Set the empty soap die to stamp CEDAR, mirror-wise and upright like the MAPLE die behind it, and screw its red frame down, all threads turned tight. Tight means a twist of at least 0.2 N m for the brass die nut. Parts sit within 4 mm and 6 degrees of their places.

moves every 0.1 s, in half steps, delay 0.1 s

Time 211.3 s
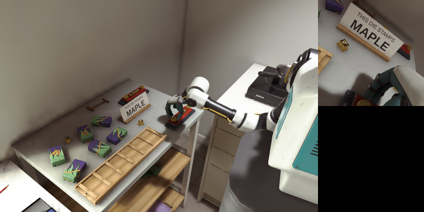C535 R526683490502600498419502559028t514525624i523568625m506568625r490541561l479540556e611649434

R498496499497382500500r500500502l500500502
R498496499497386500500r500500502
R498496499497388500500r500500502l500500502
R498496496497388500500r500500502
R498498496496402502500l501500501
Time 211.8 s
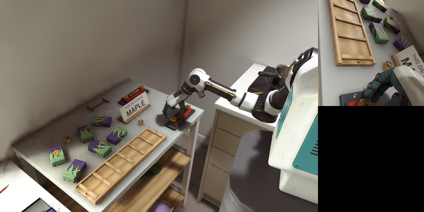C535 R526683490503600501405503468029t514525624i524569625m507569626r490540564l478539558e610638452

R498500496497420500500
R500500497499450502500
R500498497500476500500
hold
R502496497
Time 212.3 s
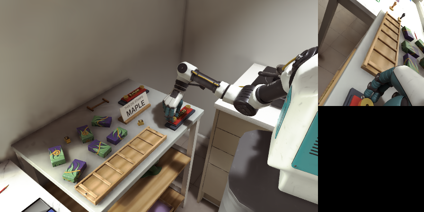C535 R526684490502600501437502422029t514525624i524569625m507569626r490540566l479539559e594634455

hold
Rt501503501i500496501m500494500
R501500496
R501500493500502500500t500504500i500495500m500494499
R502500494500510500500t500505500i499499500m500499500
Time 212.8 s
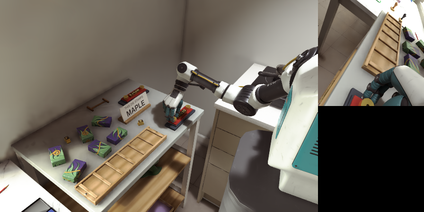C535 R526684490502600501437502422024t515527625i524566626m507566626r490540566l479539559e594634455

R504498495500524500500t500505499i499497499m500497499
R502498497500546500500t501511497i499494498m499495498r500500498l500500498
R502498497500570500500t502516494i499491497m499491496r500500497
R501498498500592500500t504516495l501500497
R502496497502606501500i499491498m500491497r500500497
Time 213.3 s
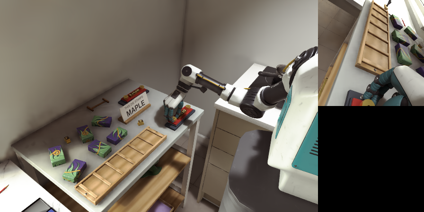C535 R526684489503600500419502442019t514530624i524564625m506564625r490540564l479539558e603636454

R502496497502612501500t503515496r500500497l501501498
R501496496502614501500l500500498
R500498497500616500500i498491497r500500497l500500498
R500498497500620500500
R500496497501622498500t504515495r500501497l500501498
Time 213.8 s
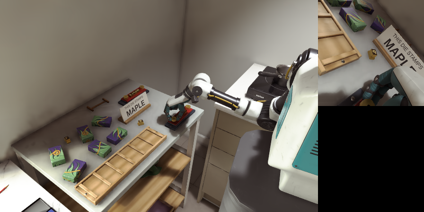C535 R526684489501600498404502527018t514530624i525563625m506564625r490540560l479540554e616645442

R501496498501624498500
R501498498501626498500
R500498497501630498500r500501499l500501498
R500496497500632497500
R500496497500632497500
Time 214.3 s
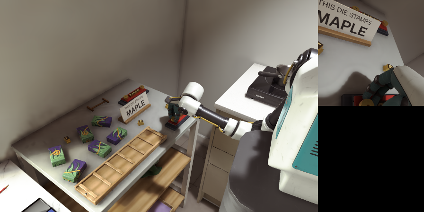C535 R526684489498600497471502596018t516530624i524563625m506562625r490541557l478541552e599652422

R500496497500634497500t501516495r499501499
R500496497500632497500t501514496i498492498m500494498
R500496497501620498500t501516496
R501496498501598498500t502516495i498491497m500493497
R502496497501566498500t502517495
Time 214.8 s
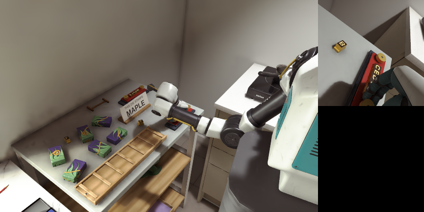C535 R526684489497600499570502572018t515529624i524563625m506562625r490543556l478542551e574644423

R502496497500534500500
Rt502512497i499494498m500496498
hold
hold
R501492498t501507498i499497499m500497499
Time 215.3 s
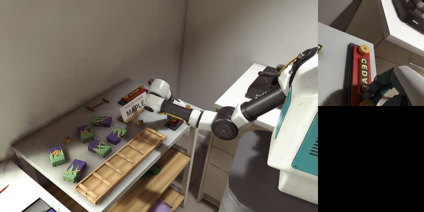C535 R526684489498600500588502548019t515529624i524563625m506563625r490543556l478542551e568640426

R501488498500496500500t500501500i500499500m500499500
R501486498500472500500t500498500i500502500m500502500
R501486498500444500500t500496500i500504500m500504500
R500492497500408500500
R501496496500384500500i500503500m500503500
R502498497500368500500m500502500r500498503l500499501
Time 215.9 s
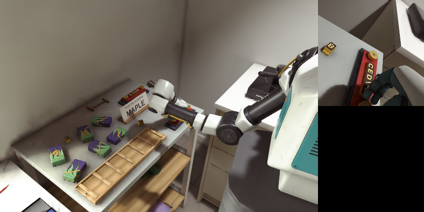C535 R526683489498600499569502573026t515525624i524567625m506566625r490543556l478542551e574644423

R501496498502364501500r500498506l500498505
R500496500502366501500i499501500m500501500r500499505l500499504
R498496499502366501500r500500503l501499506
R500496497499370502500r500500502
R500498497499372502500r500500502l501499504
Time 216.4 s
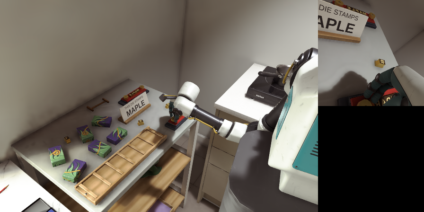C535 R526683489500600498468502595029t515525624i524569625m506569625r490541562l478540556e599652422

R500498497499376502500r500500502
R497498498499378502500r500500502
R498496496499382502500r500500502
R497496498499384502500
R498496499497386500500
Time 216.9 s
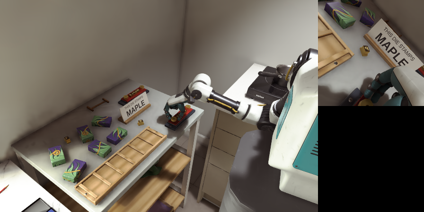C535 R526683489502600499403503523029t515524624i523569625m506569625r490541565l479539560e615644443

R498496499497386500500
R498496499497388500500
R500498497497402500500
R498500496497420500500
R501500496500450500500
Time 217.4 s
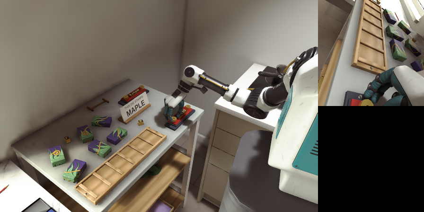C535 R526683489503600501421502438029t515524624i523569625m506569625r490541566l479539560e602636455

R500498497500476500500
hold
hold
R502498497500500500500t500504500i500497500m500496500
R501500498500502500500t500505500i500496500m500495500
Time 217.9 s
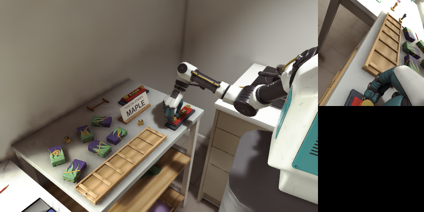C535 R526684489502600501437502422029t515524624i523569625m506569625r490541566l479539560e595634455

R500500497500508500500t500505500i500496500m500495500
R500498497500518500500t500499500i500496500m500496500
R501498496500538500500t500503499i500499500m500498499
R502498497500562500500t501511497i500497499m500496498r500500498l500501498
R503498500500586500500t502518495i499495498m500494497r500500497l501500497
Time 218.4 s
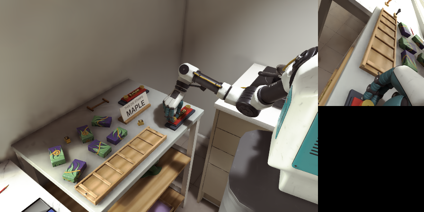C535 R526684489503600500428502430022t515527624i524564625m506564626r490541566l479539560e598635455

R503498500500602500500t502517495i499494498m500492497l501500497
R501496498502612501500i499493498m499491497r500500497l501501497
R500496497502614501500m499490496r500500497l501501497
R500496497500614500500
R500496497500618500500r500501497l500500498
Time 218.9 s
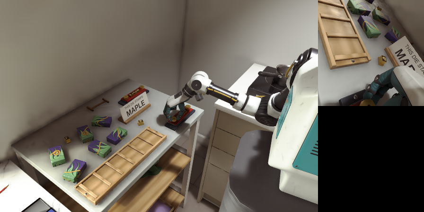C535 R526684489502600499400502503018t515531624i524563625m506565625r490541561l479540555e615642447

R501496498500622500500
R501496498501622498500r500501497l500500498
R500496500501624498500
R501496498500628497500
R501496498501630498500r500501499l500501499
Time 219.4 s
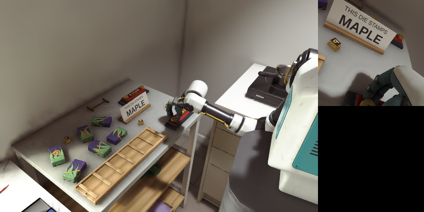C535 R526684489499600497447502585018t516530624i524563625m506564625r490542557l479540552e605652426

R501496498500632497500t500513496i499494498m500492497
R501496498501632498500t500515496i499493498m500491497l500501499
R501496498501632498500t500510498i499496499m500493498r499501499l500501499
R502496497501628498500
R502496497500606497500
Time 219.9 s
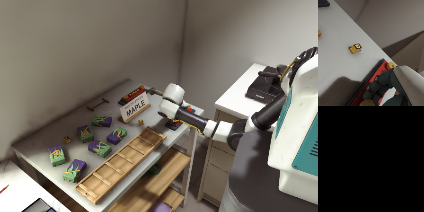C535 R526684489497600499548503588019t515530624i524563625m506564625r490543556l478541551e580648420

R502496497498578499500
R504496498500542500500
hold
hold
R502496497t500513496
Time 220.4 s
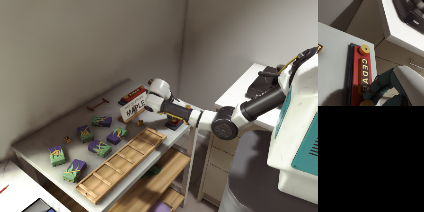C535 R526684489497600500588502548019t515529625i523563625m506564625r489543556l478542551e568640426

R502492497t500506499i500498500m500497499
R502490497500494500500t500499500i500501500m500501500
R502488497500472500500t500497500i500502500m500502500
R501488498500442500500t499496500i500504500m500504500
R500492497500408500500m500504500
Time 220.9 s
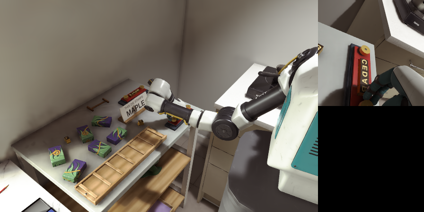C535 R526684489498600500585502553023t516527625i524564625m507565626r489543556l478542551e569641426

R501496498500382500500m500503500r500499501l500499501
R501496498502370501500i500501500r500499502
R501496498502366501500i500501500r500498506l501498505
R501496498502364501500i500501500r500499504l501499504
R500496497502364501500t500501500l501499506
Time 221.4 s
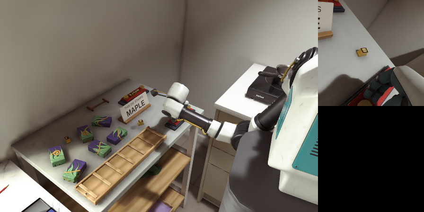C535 R526683489499600498512503599029t515524625i524568625m507569626r490541558l478540553e588651419

R498496499500370503500r501498503
R497496498499374502500r501498504l501499503
R498496499499378502500l500500502
R497496498499378502500r500500502l500500501
R500496497499380502500
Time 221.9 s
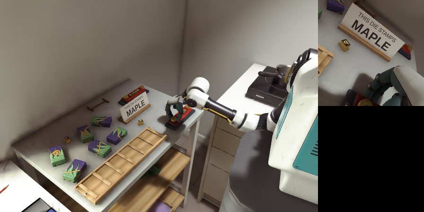C535 R526683489502600498419503558029t515525625i524568625m507569626r491539564l479539559e612649434

R498496499499384502500r499501501
R498496499497388500500
R497496498497386500500r500501501
R497496498497388500500
R500496497499400502500
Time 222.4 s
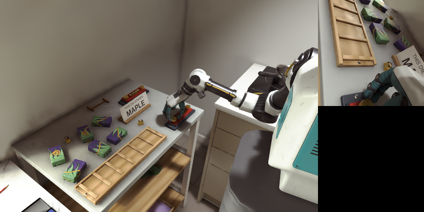C535 R526683489503600500405503469029t515525625i524568625m507569626r490540566l478539559e610639452

R500500497497420500500
R500500497499450502500
R500498497
hold
hold
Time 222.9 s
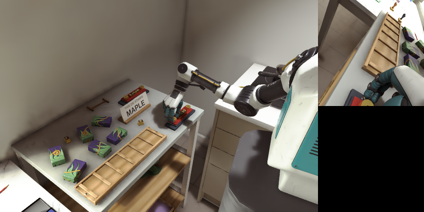C535 R526684489502600501437502422029t515525625i524568625m507569626r490540566l478539559e595634455

hold
R500500497t500505500i500497500m500496500
R500502497t500507500i500495500m500494500
R500502497500508500500i500495500m500494500
R500498497500518500500t500502499i500499500m500499499
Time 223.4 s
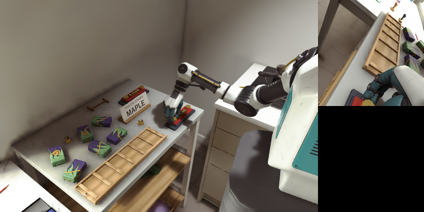C535 R526684489502600501437502422023t515528625i524566625m507566626r490540566l478539559e595634455

R502498497500540500500t500508497i499498499m500497498r500500499l500500499
R502498497500560500500t501515495i499495498m499495497r500500497l501500497
R502498497500586500500t503519494i499493498m499493497
R500496497500604500500r500500497l501501497
R501496496500614500500r500500497
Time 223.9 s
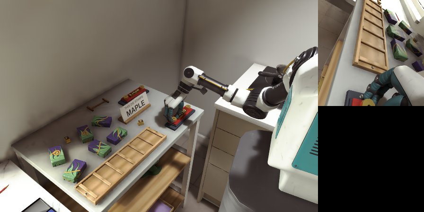C535 R526685489503600500413502450019t514530624i524564625m506564625r490540564l479539557e606637454

R500496497500614500500t503516496m500493498r500500497l500500498
R500496497500616500500i499492498r500500497l500500498
R500496497500616500500
R500496497503620500500t503516495m500492497r500501497l500501498
R498498499501624498500
